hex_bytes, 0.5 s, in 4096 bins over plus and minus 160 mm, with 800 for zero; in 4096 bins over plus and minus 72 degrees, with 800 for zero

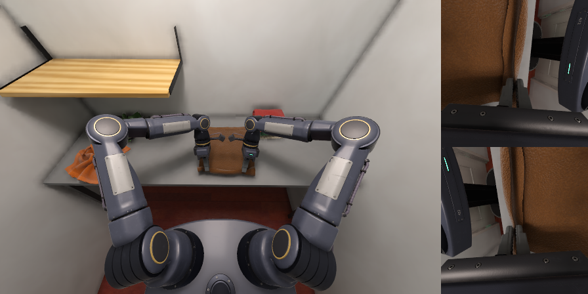R 114 622 350, -14 87 -47, 4 48 88, 5. L -65 621 356, 10 87 -48, -4 -48 -88, 6. Base. Head 0 52. Camera 1467, 0 79 61, 100 0 0

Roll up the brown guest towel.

80C90E7C795181582BF017FE6ED7C16AB8167D5F1C800800800800800
